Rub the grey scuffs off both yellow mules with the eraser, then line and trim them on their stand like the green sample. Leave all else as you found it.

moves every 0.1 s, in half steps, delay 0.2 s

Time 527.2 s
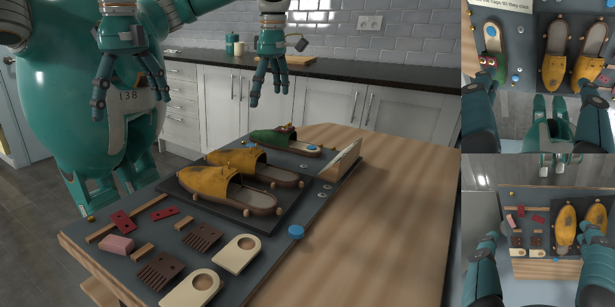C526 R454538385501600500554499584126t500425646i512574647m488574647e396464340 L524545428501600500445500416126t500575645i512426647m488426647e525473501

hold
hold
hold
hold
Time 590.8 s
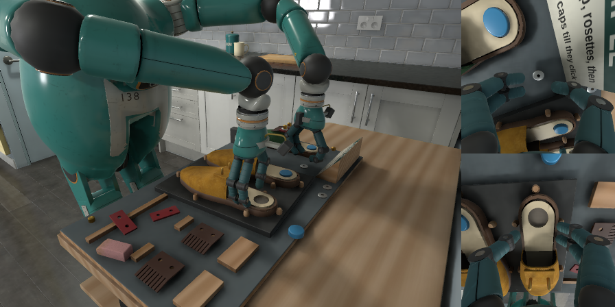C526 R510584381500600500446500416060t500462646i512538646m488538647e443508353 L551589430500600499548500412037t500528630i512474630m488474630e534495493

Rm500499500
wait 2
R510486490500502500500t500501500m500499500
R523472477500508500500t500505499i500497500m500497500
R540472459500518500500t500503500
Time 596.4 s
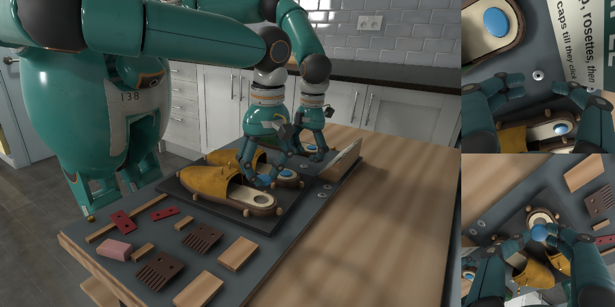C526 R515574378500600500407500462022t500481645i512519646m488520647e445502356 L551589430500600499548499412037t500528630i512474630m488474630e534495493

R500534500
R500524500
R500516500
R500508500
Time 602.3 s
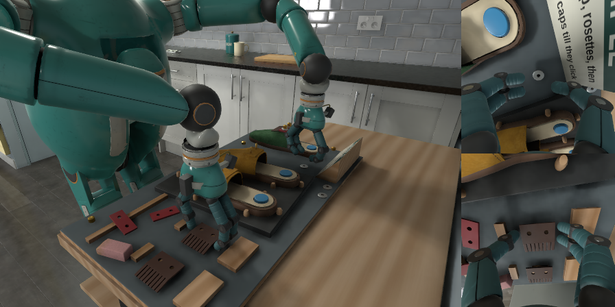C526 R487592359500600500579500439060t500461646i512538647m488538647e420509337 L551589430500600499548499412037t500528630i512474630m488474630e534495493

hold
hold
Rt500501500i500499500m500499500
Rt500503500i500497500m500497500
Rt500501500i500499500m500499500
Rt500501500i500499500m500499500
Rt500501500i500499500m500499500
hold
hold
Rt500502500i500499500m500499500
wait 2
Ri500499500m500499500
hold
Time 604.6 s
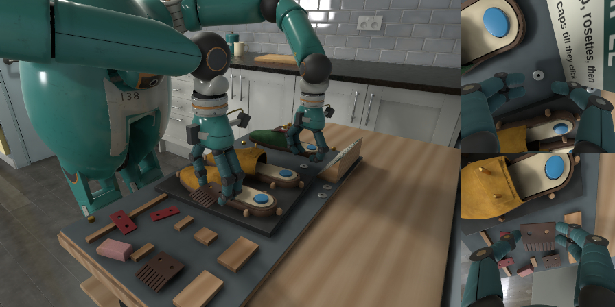C526 R493571373500600500558500418055t500464646i512536647m488536647e427499341 L551589430500600500548500412037t500528630i512474630m488474630e534495493

R534464589501570502500
R534470589502570499500
R535476590502572499500m500499500
R534482589501570502500
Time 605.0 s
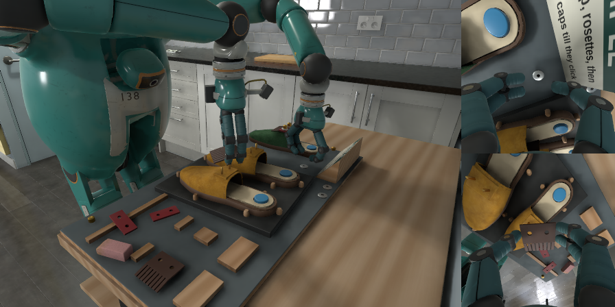C526 R500562393500600500508500400055t500464646i512536647m488536647e440494351 L551589430500600500548500412037t500528630i512474630m488474630e534495493

R532490583501566502500
R529494575502558499500i500499500
R523500560502546499500
R519506548502534499500
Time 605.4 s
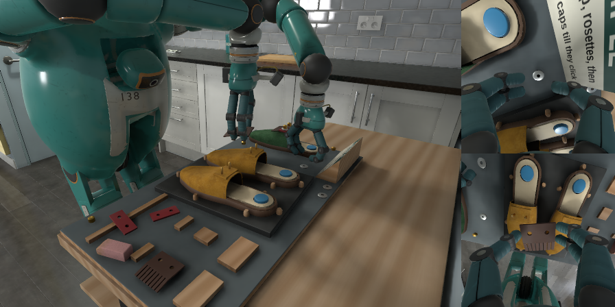C526 R508559411500600500460500408055t500464646i512536647m488536647e451492363 L551589430500600500548500412037t500528630i512474630m488474630e534495493

R511512529500518500500
R505510514500506500500
R502506506
hold
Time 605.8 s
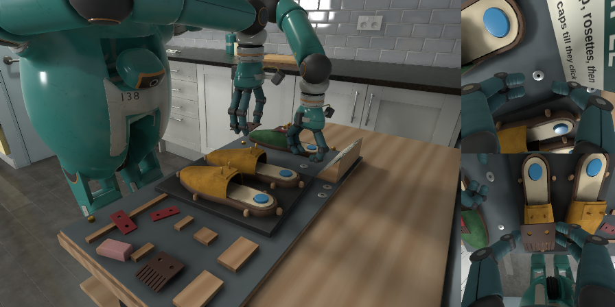C526 R510561418500600500445500416055t500464646i512535647m488536647e455493369 L551589430500600500548500412037t500528630i512474630m488474630e534495493

hold
hold
R507524490501498502500
R514546482
R511546487500498503500
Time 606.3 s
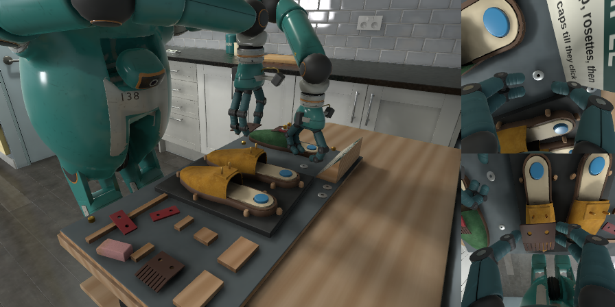C526 R511562418500600500446500416055t500464646i512535647m488536647e455495369 L551589430500600499548499412037t500528630i512474630m488474630e534495493

R505530497 L500500500
R500520500
R498514501
R500510500
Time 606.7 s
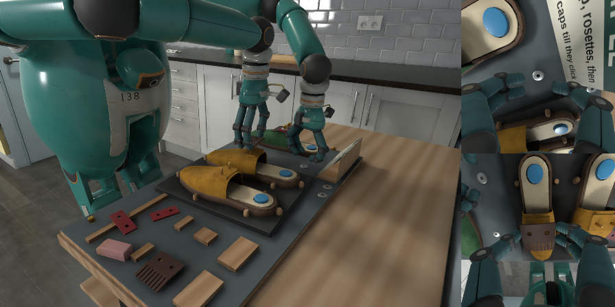C526 R513571416498600500446499416055t500464646i512535647m488536647e456500370 L551589430500600499548499412037t500528630i512474630m488474630e534495494

R500506500
hold
hold
hold
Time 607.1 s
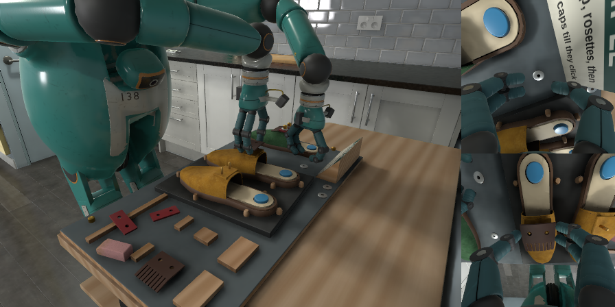C526 R512572416499600500446499416055t500464646i512535647m488536647e456500370 L551589430500600499548500412037t500528630i512474630m488474630e534495494

R500504500
R500508500
R500512500
R500514500
R500510500
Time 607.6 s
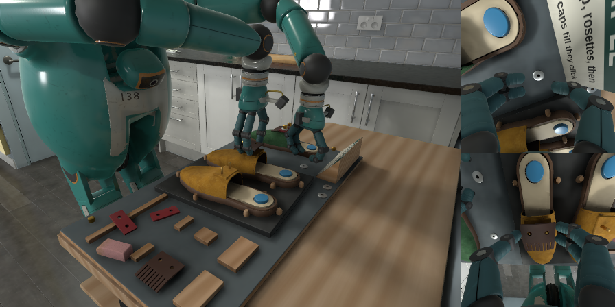C526 R512573416499600500446499416055t500464646i512535647m488536647e456501370 L551589430500600499548500412037t500528630i512474630m488474630e534495494

hold
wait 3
Rt500499500i500501500m500501500
Rt500497500i500503500m500503500
Rt500496500i500504500m500504500
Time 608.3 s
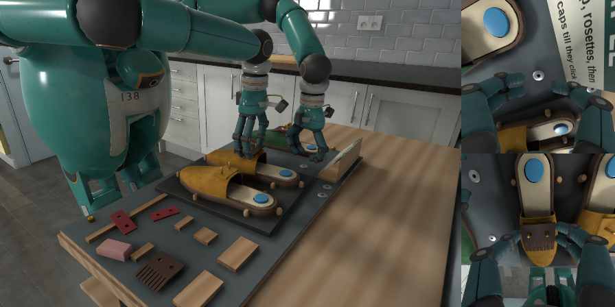C526 R512575416499600500446499416055t500464646i512535647m488536647e456502370 L551589430500600499548500412037t500528630i512474630m488474630e534495494

Ri500503500m500502500
Rm500501500
hold
hold
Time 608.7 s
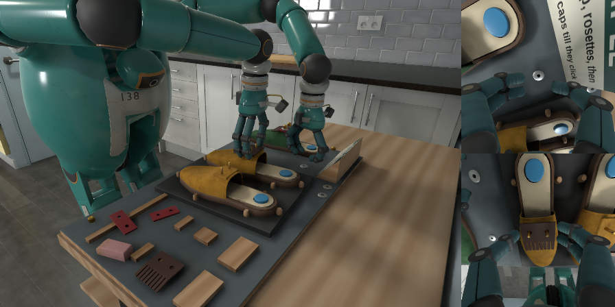C526 R512575416499600500446499416061t500460646i512539647m488539647e456502370 L551589430500600499548500412037t500528630i512474630m488474630e534495494

hold
R497480495
R492460486500498500500
R481452462500486500500
R466456436500474500500
R457470415500460497500
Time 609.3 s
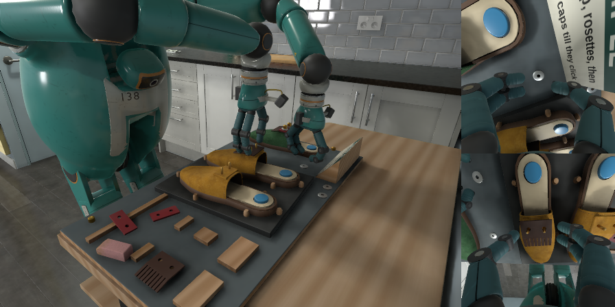C526 R511569414499600500448499414061t500460646i512539647m488539647e453498366 L551589430500600499548499412037t500528630i512474630m488474630e534495494

R450488403500450500500
R448502400500444500500e430492429
R448510400500442500500
R446516401497440500500
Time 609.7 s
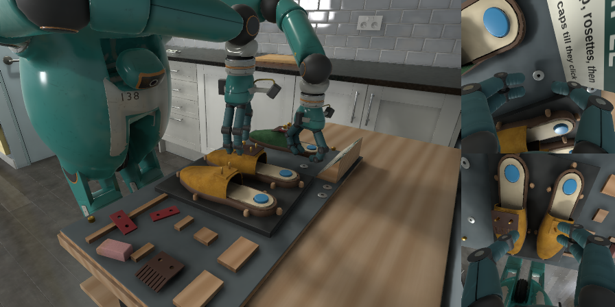C526 R501564395499600500478500402061t500460646i512539647m488539647e439494350 L551589430500600499548500412037t500528630i512474630m488474630e534495494

R448520402497440500500
R450526403500442500500
R450530403500442500500
R450532403497442500500
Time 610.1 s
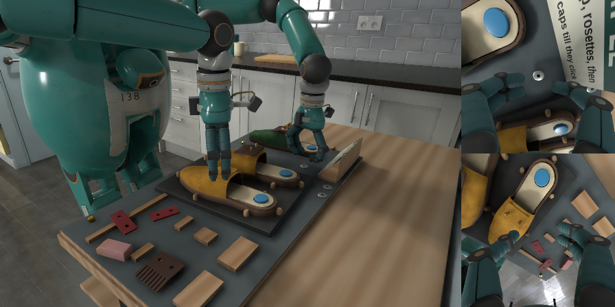C526 R490568373500600500523500403061t500460646i512539647m488539647e422496338 L551589430500600499548499412037t500528630i512474630m488474630e534495494

R451534407497444500500
R456538414497450500500
R460538423497458500500
R470534440500468500500e467506492
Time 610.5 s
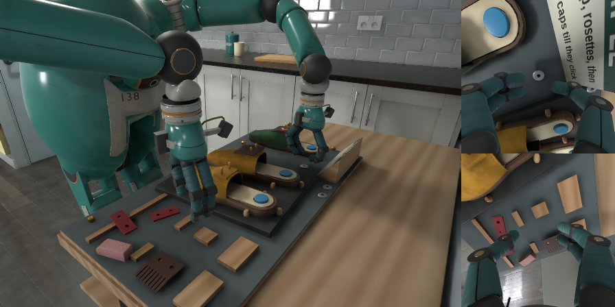C526 R479575352500600500561500421061t500460646i512539647m488539647e408499332 L551589430500600499548499412037t500528630i512474630m488474630e534495494

R478528459500480500500
R488520477498490501500
R495516489
hold
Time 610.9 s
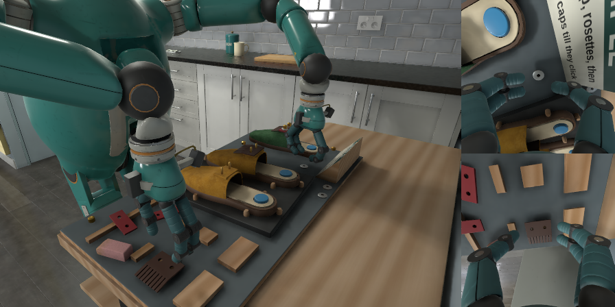C526 R472582341500600500576500435061t500460646i512539647m488539647e402501331 L551589430500600499548499412037t500528630i512474630m488474630e534495494

hold
hold
hold
R498512501500498500500
R497526502500496500500
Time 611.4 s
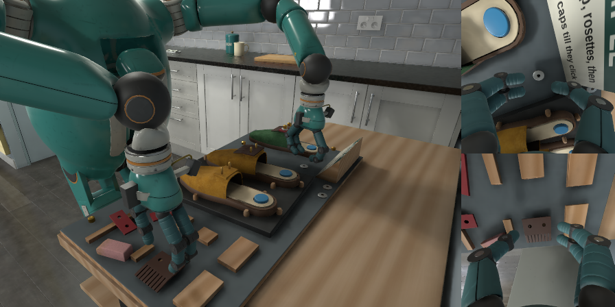C526 R472584340500600500577500436061t500460646i512539647m488539647e402502331 L551589430500600499548500412037t500528630i512474630m488474630e534495494

R497530502
R500526500
R500522500
R500516500
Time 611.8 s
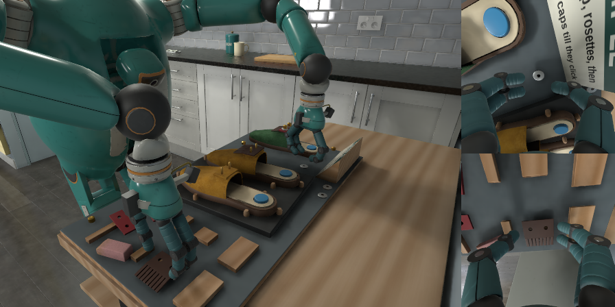C526 R472589340500600500578500437061t500460646i512539647m488539647e403505331 L551589430500600500548500412037t500528630i512474630m488474630e534495494

hold
hold
hold
Rt500501500i500499500m500499500
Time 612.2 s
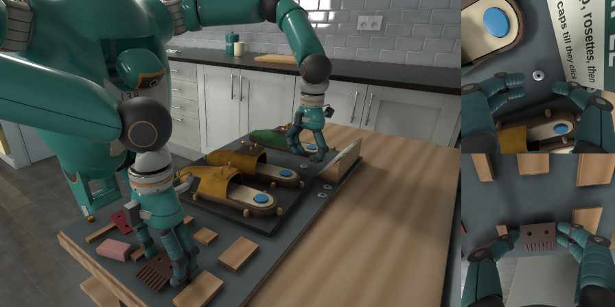C526 R472592340500600500578500437060t500461646i512538647m488538647e403506331 L551589430500600499548499412037t500528630i512474630m488474630e534495494

hold
hold
Rt500501500
Rt500503500i500497500m500497500
Rt500502500i500499500m500499500
Ri500499500m500499500
Rt500502500i500499500m500499500
hold
hold
Ri500498500m500498500
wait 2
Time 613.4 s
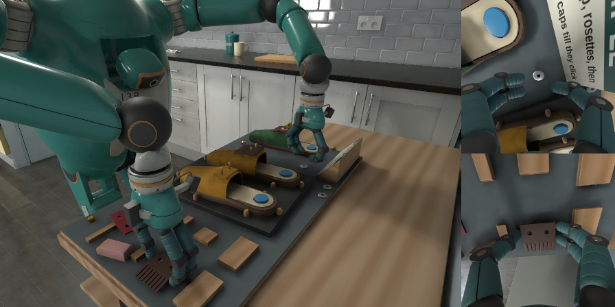C526 R472591340500600500578500437055t500464646i512536647m488536647e403506331 L551589430500600499548500412037t500528630i512474630m488474630e534495494

R501480504t500500499
R504456509500502500500
R511438526500514500500
R518430546502528499500t500501500m500498500
R528430563502546499500
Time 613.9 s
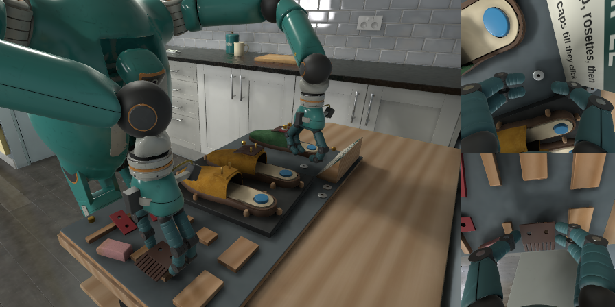C526 R473583343500600500575500434055t500463645i512535647m488536647e403502331 L551589430500600499548499412037t500528630i512474630m488474630e534495494

R532440573501560502500e539470514
R533452577501566502500e548474515
R531460578503570500500e547480518
R530470577503570500500t500502500m500498499
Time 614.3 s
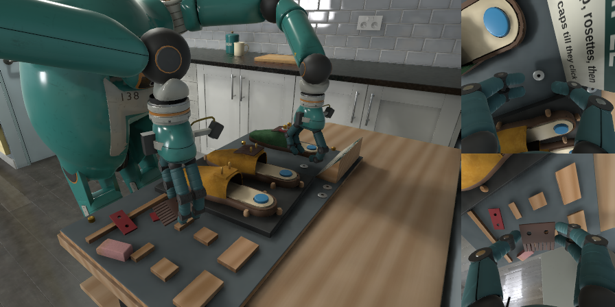C526 R479569358500600499542499409055t500463645i512535647m488535647e411495334 L552588430500600499548499412037t500528630i512474630m488474630e534495494

R532468573502570499500
R531480574501570502500
R531482574501568502500
R529484568503564500500
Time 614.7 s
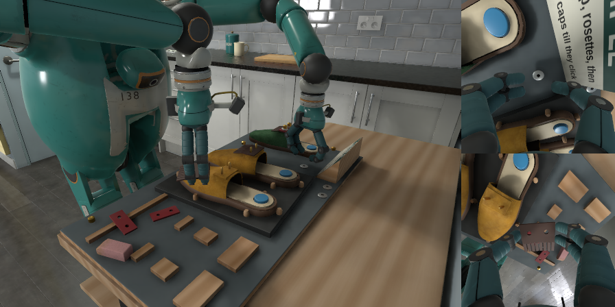C526 R486564375500600500490500401054t500464646i512535647m488535646e422493339 L551589430500600500548500412037t500528630i512474630m488474630e534495493

R525488563502556499500m500499500
R520494552500544500500
R517498542500534500500
R513502528502522499500e520494515
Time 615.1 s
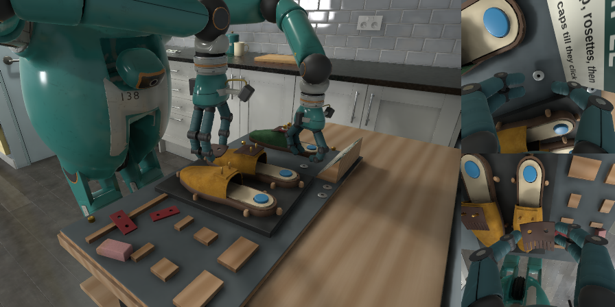C526 R492561388500600499450499413054t500464646i512535647m488535646e432492345 L551589430500600500548500412037t500528630i512474630m488474630e534495493

R508504514502510499500
R502502506
Rm500499501
R500500500
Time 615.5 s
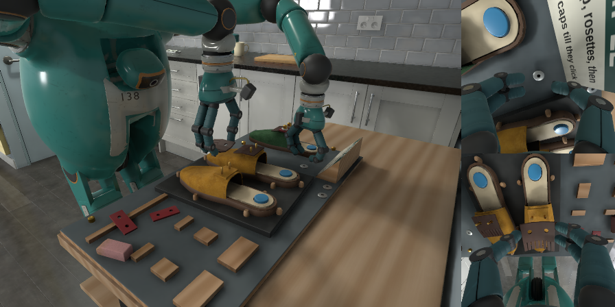C526 R493561392500600500441500419054t500464646i512535647m488535646e435491347 L551589430500600499548500412037t500528630i512474630m488474630e534495493

hold
hold
hold
R507518493501500504500
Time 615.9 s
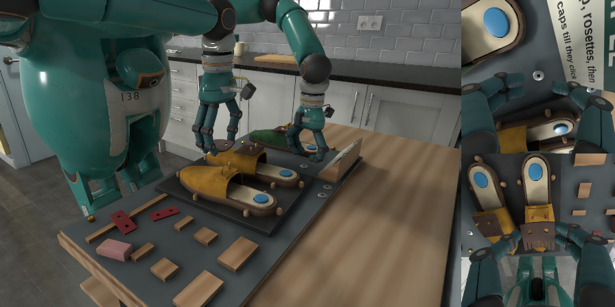C526 R494561392500600500441500419054t500464646i512535647m488535647e435491347 L551589430500600499548499412037t500528630i512474630m488474630e534495494

R515536487501498504500m500499499
R512538489500498503500
R504530495
R498522501
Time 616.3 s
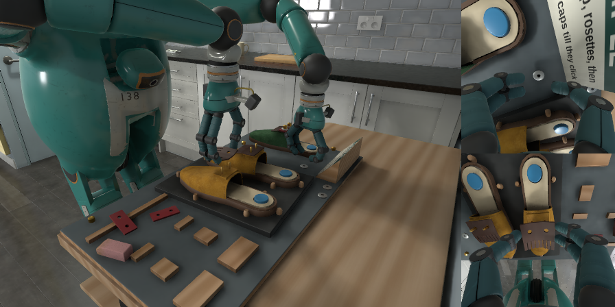C526 R496567390498600500442499419054t500464646i512535647m488535647e437495348 L551589430500600500548500412037t500528630i512474630m488474630e534495493

R498514501
R500508500
R502506499
Rt500501499
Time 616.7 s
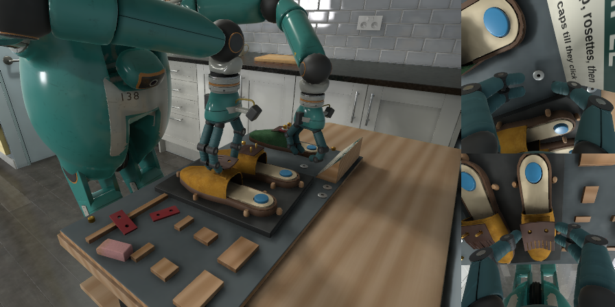C526 R495571390498600500442499419054t500464646i512535647m488535646e437497348 L551589430500600499548499412037t500528630i512474630m488474630e534495494

R500500500
hold
hold
hold
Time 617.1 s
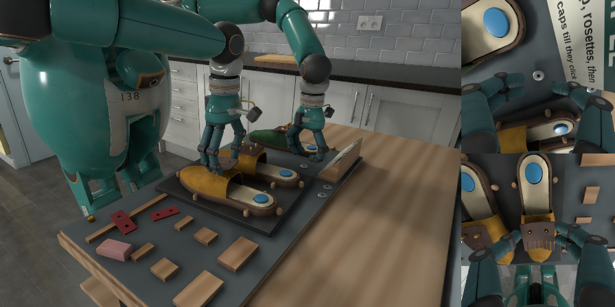C526 R496571390498600500442499419053t500464645i512535647m488535646e437497348 L551589430500600499548499412037t500528630i512474630m488474630e534495494

R498500501m500499500
R500504503t500500501
R500508500
R500512500
R500514500
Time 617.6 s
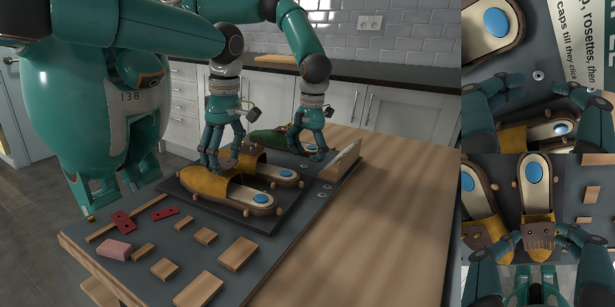C526 R495572391498600500442499419054t500464645i512535647m488535646e437497348 L551589430500600499548500412037t500528630i512474630m488474630e534495493

Rt500501500
hold
R500500500
hold
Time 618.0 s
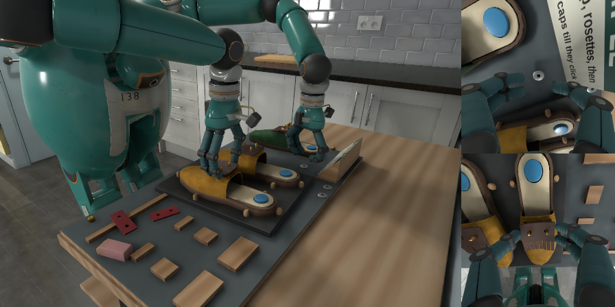C526 R495574391498600500442499419054t500464646i512535647m488535646e438498348 L551589430500600499548500412037t500528630i512474630m488474630e534495493

Rt500497500i500504500m500503501
hold
Rt500496500m500504500
Rt500498500
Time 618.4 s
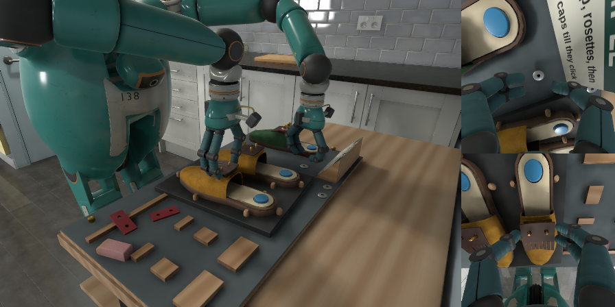C526 R495574391498600500442499419058t500462646i512537647m488537647e438498348 L551589430500600499548500412037t500528630i512474630m488474630e534495493

hold
hold
hold
hold
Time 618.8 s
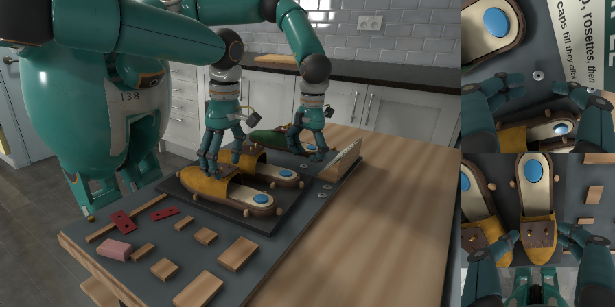C526 R495574391498600500442499419062t500460646i512539647m488539647e438498348 L551589430500600499548500412037t500528630i512474630m488474630e534495494

Rt500495501i500505501m500505501
Rt500483503i500517503m500516503
Rt500472501i500526501m500528501
Rt500469498i500526499m500528499
Rt500480497i500521497m500521497
Rt500490498
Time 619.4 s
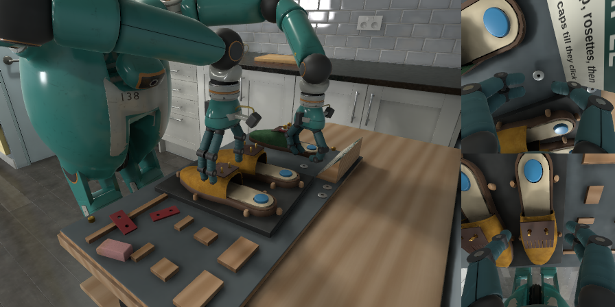C526 R495574391498600500442499419110t500435648i512561649m488563649e438498348 L551589430500600499548500412037t500528630i512474630m488474630e534495494

Rt500496499
hold
R500496500t500505500i500496500m500496500
R496478498500504500500t500513500i500488500m500488500
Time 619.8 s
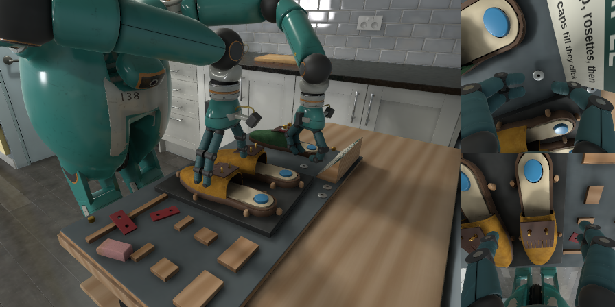C526 R495574391498600500442499419126t500425645i512573647m488574647e438498348 L551589430500600499548500412037t500528630i512474630m488474630e534495494

R490460493500510500500i500488500m500488500
R478462486500530500500t500510500i500489500m500489500
R468474483497552500500t500507500i500489500m500489500
R466488480496564498500t500506500i500489500m500489500
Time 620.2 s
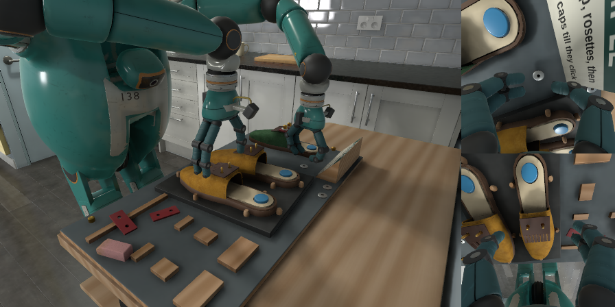C526 R493567389498600500433499426106t500438646i512561647m488561647e434495346 L551589430500600499548499412037t500528630i512474630m488474630e534495494

R465500478495568496500t500505500i500489500m500489500
R465508478497572495500t500506500i500490500m500489500e467488482
R465512478498572494500t500507500i500496500m500496500
R465514478498572494500t500508500i500496500m500496500
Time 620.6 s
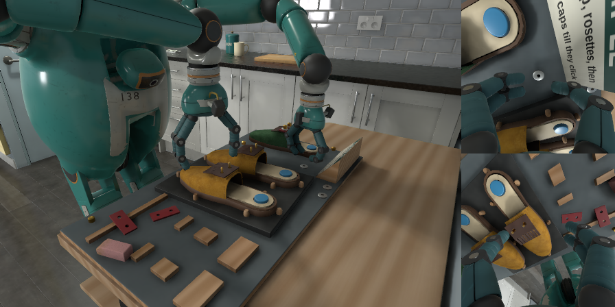C526 R485567384501600497405500468087t500444646i512548647m488549647e427492342 L551589430500600499548500412037t500528630i512474630m488474630e534495494

R466520480499572496500t500508500
R467520482498572494500t500497500
R466524480498572494500t500500499m500498500
R466528480500572493500t500503500
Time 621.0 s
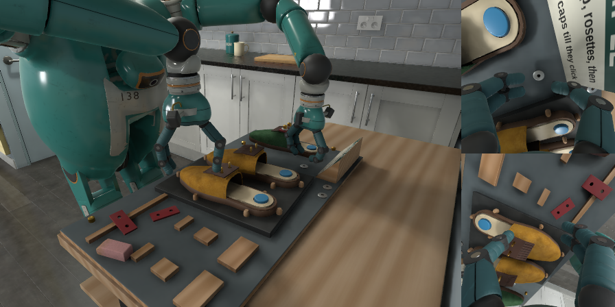C526 R478570380504600493403505523076t500452646i512545647m488545647e420492338 L551589430500600499548500412037t500528630i512474630m488474630e534495493

R466530480499570491500t500502500m500499500e471510486
R469532480499564491500t500501500i500499500e474510487
R473532483501558492500t500500499e475516489
R475536486501546494500t500501500
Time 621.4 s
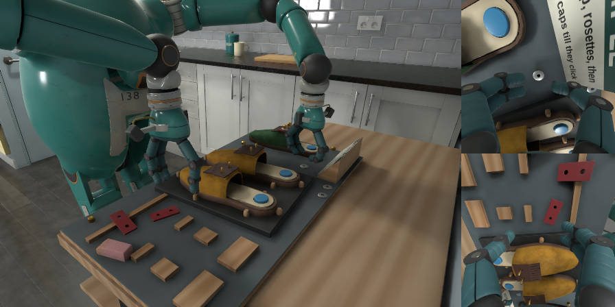C526 R470577375506599490428512568075t500452646i512545647m488544647e414495335 L551589430500600499548499412037t500528630i512474630m488474630e534495493

R481532487499532496500t500501500
R487528492500518497500t500501500
R495520496
hold
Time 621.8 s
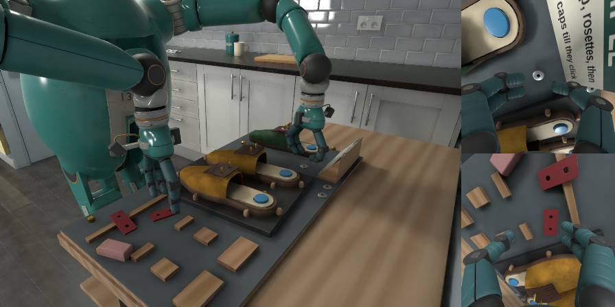C526 R466584373507599488449514585074t500453646i512544647m488544647e410499333 L551589430500600499548499412037t500528630i512474630m488474630e534495494

R500502500
Rt500501500
hold
R500502500
R501512502t500501500
R503522500
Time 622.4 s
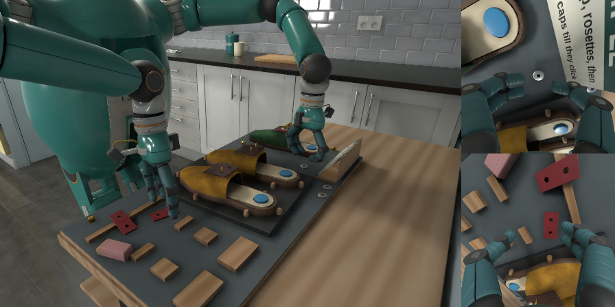C526 R466585372507599488449514585073t500454645i512544647m488544647e410500333 L551589430500600499548499412037t500528630i512474630m488474630e534495494

R502524499
R500520500
R500514500
R502508499
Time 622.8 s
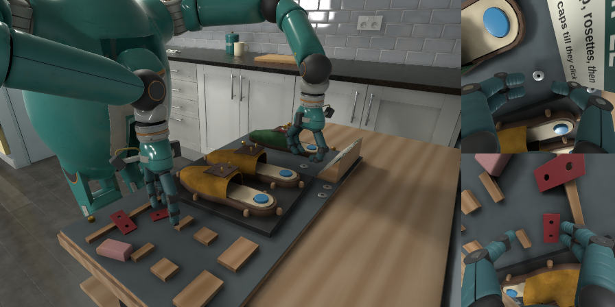C526 R466590372507599488449514585072t500455645i512544647m488544647e411503333 L551589430500600500548500412037t500528630i512474630m488474630e534495493

R504504495
R508504487
R510504480i500499500
R514504478i500496500
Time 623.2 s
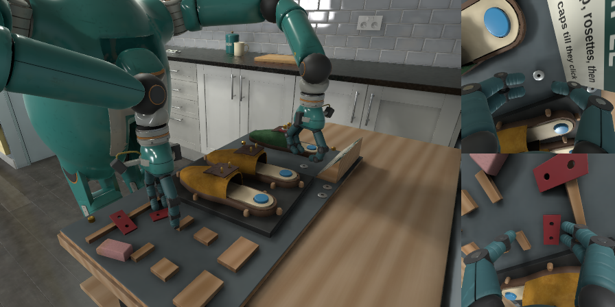C526 R467591372507599489449513585075t500455645i512548646m488545647e411504333 L551589430500600499548499412037t500528630i512474630m488474630e534495494

R514504475i500493500
R513504476i500492500
Ri500492500
R504504492i500498500m500493500
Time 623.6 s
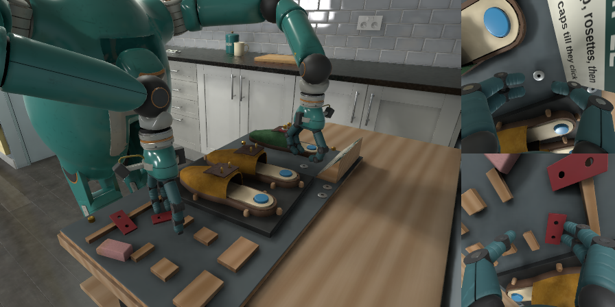C526 R469591368507599490449512585075t500455645i512545646m488549646e410504333 L551589430500600499548500412037t500528630i512474630m488474630e534495493

Ri500501500m500492500
Rm500491500
Rm500490500
R499500496t500503495i500496494m500493500
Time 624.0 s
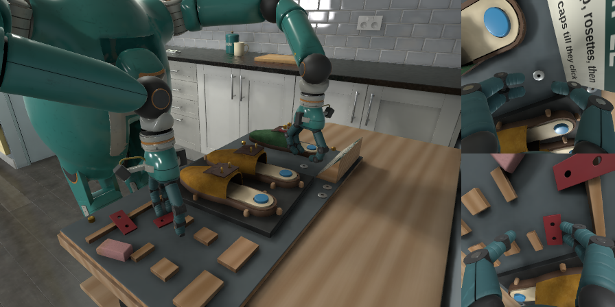C526 R470591367507599490449512585074t500455645i512543646m488548646e410504333 L551589430500600499548499412037t500528630i512474630m488474630e534495493

R494484499500502500500t500508491i500488485m500490489e497484500
R489470505504504502500t500511485m500490484
R481478511512510506500t500508494i500502501m500501499
R473498514520514510500t500499501i500504504m500503502
